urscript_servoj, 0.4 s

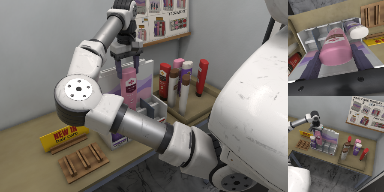R joints -39 109 70 98 68 106 125, 692 -117 335, 0 0 -100, 20 98 0, 62. Torso joints 688. Base. Camera 181 352 701, 56 -61 -57, -74 -68 0
servoj([-0.6721, 1.8966, 1.2157, 1.7155, 1.1811, 1.8519, 2.1819])
rq_move(111)
set_torso([0.688])
set_base([0.000, 0.000, 0.0000])

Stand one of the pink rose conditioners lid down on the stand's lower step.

servoj([-0.6977, 1.8570, 1.3098, 1.7946, 1.2286, 1.7495, 2.1749])
rq_move(126)
